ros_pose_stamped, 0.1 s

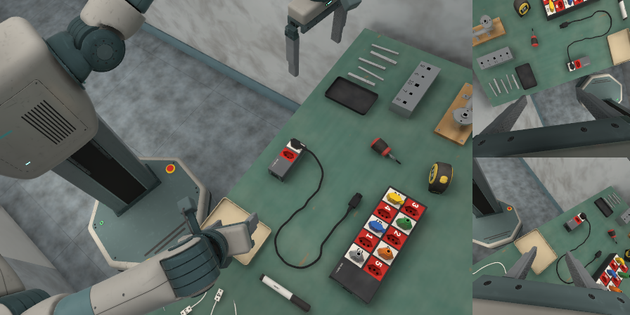R 566 228 164, -30 42 -86, 55 81 20, 74. L 415 619 275, 0 0 -100, 0 -100 0, 128. Camera 799 182 893, -43 18 -88, 63 76 -15
right_pose: {position: {x: 0.5660, y: 0.2282, z: 0.1642}, orientation: {x: -0.258, y: -0.929, z: -0.167, w: 0.206}}
right_gripper: {position: 0.0743}
left_pose: {position: {x: 0.4148, y: 0.6195, z: 0.2753}, orientation: {x: 1.000, y: 0.000, z: -0.001, w: 0.001}}
left_gripper: {position: 0.1280}

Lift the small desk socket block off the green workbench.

right_pose: {position: {x: 0.5424, y: 0.2831, z: 0.1456}, orientation: {x: -0.362, y: -0.850, z: -0.242, w: 0.296}}
left_pose: {position: {x: 0.4151, y: 0.6198, z: 0.2754}, orientation: {x: 1.000, y: 0.000, z: 0.000, w: 0.000}}
